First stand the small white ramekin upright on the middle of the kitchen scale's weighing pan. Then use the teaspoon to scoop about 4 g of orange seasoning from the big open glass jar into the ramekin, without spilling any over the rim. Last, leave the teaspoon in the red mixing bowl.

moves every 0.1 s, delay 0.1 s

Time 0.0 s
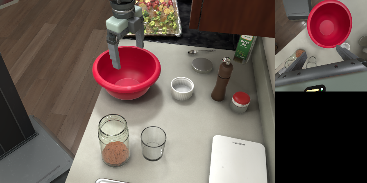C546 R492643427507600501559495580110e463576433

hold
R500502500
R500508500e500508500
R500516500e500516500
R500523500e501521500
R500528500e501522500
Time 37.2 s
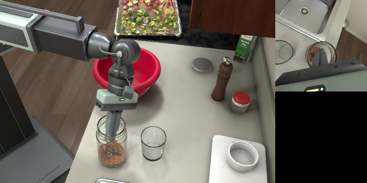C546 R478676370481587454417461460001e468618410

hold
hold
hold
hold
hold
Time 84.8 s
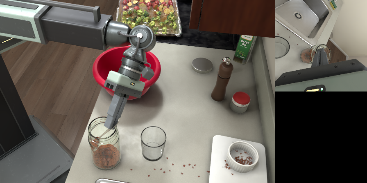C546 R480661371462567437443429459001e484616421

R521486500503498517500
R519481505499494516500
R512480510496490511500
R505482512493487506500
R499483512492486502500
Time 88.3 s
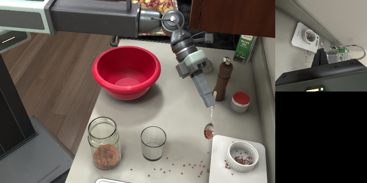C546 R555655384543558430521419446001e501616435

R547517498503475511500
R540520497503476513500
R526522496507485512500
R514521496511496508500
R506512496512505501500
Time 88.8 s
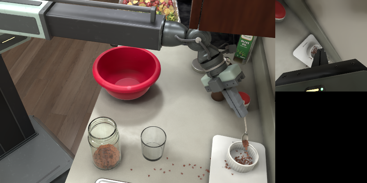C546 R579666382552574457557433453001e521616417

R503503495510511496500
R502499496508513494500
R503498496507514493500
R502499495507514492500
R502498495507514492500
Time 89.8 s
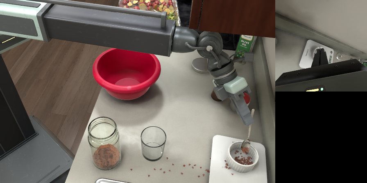C546 R581667378550575457518443420001e523616414

hold
hold
hold
hold
hold
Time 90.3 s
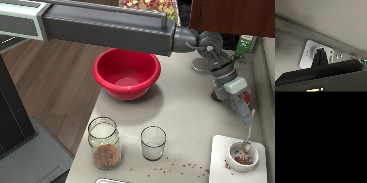C546 R581667378550575457516443419001e524616414

hold
hold
hold
hold
R500500498503506498500
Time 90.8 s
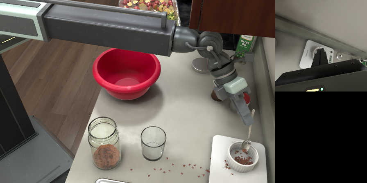C546 R581667378550575457516443419001e524616414

R500500496506512495500
R499499493510520491500
R498499490513527488500
R497500490514529487500
R497500491513528487500
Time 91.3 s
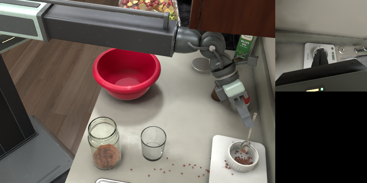C546 R581667374546576453479458412001e526616413

R497500493509521490500
R498500496506513493500
R499500498503507497500
R500500500500502499500
hold
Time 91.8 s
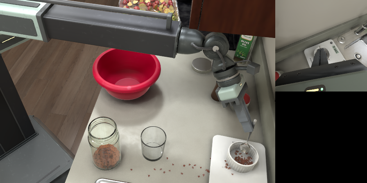C546 R580667372542576451450474417001e527616412

hold
hold
hold
hold
R499496501498499499500
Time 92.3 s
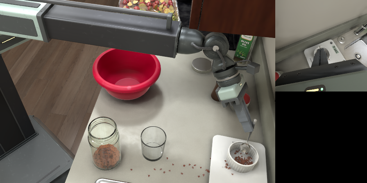C546 R580667372543576450450474417001e527616413

R497491504496498497500
R493485510494497493500
R488481515496497489500
R481487519510500482500
R475494521525504476500
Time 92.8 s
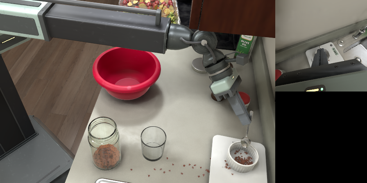C546 R577661376552567447450473417001e518616418

R468498523535508476500
R463500526540512480500
R458502526543514485500
R455503527545514490500
R452505530546514494500
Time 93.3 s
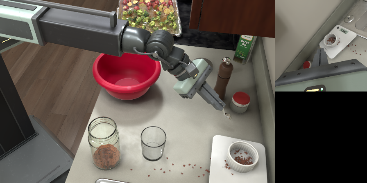C546 R556660390572567482438551440001e481616411

R450504532546513499500
R449502534544510503500
R449499536542507507500
R448500536538505511500
R447501534533502514500
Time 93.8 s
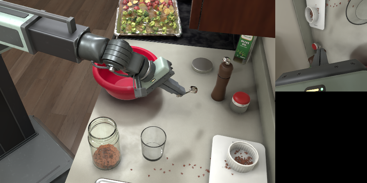C546 R529661408571567522430571508001e457616405

R447500534529499517500
R446499533526498518500
R446499533523496520500
R446500531520494523500
R452501527515491524500
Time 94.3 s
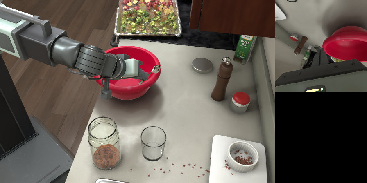C546 R503661425551567553414539533001e446616402

R461504522509490523500
R473515516498492520500
R484526512488494516500
R493530510481497512500
R499529508478499508500
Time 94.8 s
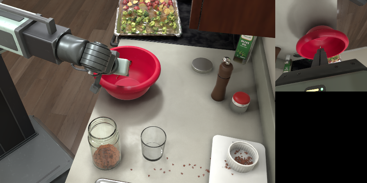C546 R484670436515580558403501524001e452616411

R501524507479499505500
R501517506482499504500
R501510504488500503500
R501505502493500501500
R500502501497500500500
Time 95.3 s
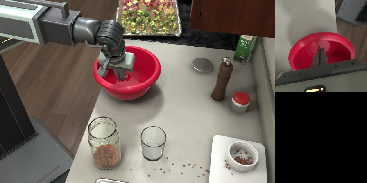C546 R485679440507594532403499523001e456616426

R500500501
R500500500
hold
hold
R500505500e500505500
R500513500e500514500
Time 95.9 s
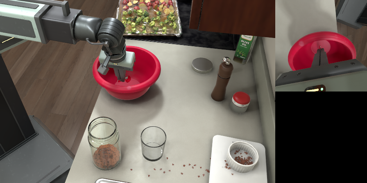C546 R485680440507595529403500523001e456617428

R500521500e500519501
R500525500e500522502
R500524500e500522501
R500520500e500520499
R500512500e500512499
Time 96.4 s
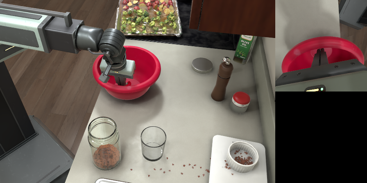C546 R485691440507595530403500523002e456628428

hold
hold
hold
hold
R500500500500500500533
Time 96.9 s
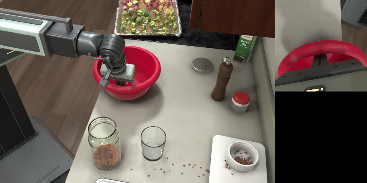C546 R485693440507595530403500523001e456629428

hold
hold
hold
hold
hold
hold
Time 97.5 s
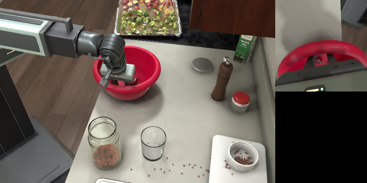C546 R485693440507595530403500523034e456629428

hold
hold
R500496500e500496500
R500489500e500489500
R500481500e500482500
R500475500e500478499
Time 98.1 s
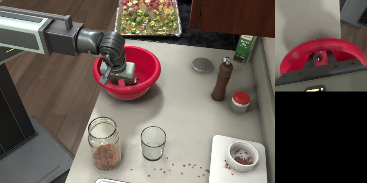C546 R485688440507595530403500523034e456625428

R500471500e499478497
R500472500e499478497
R500473500e500478499
R500473500e500478500
R500473500e500478500
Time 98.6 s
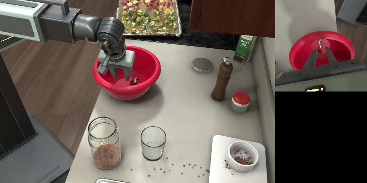C546 R485675440507595531403500523034e456612427

R500473500e500478500
R500474500e500478500
R500474500e500478501
R500478500e500478503
R500485500e501484503
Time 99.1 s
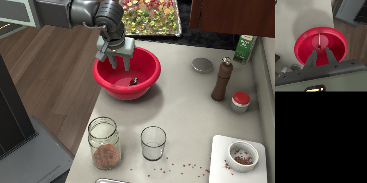C546 R485664440507595531403500523034e456602427

R500494500e500493502
hold
hold
hold
hold
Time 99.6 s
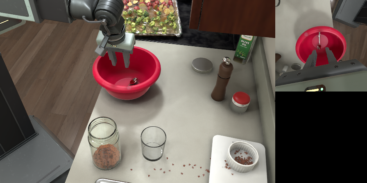C546 R485662440507595530403500523034e456598428

hold
hold
hold
hold
hold
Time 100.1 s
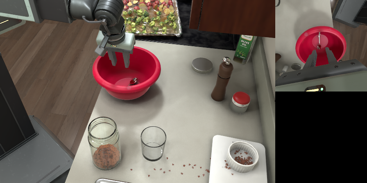C546 R485662440507595530403500523034e456598428

done
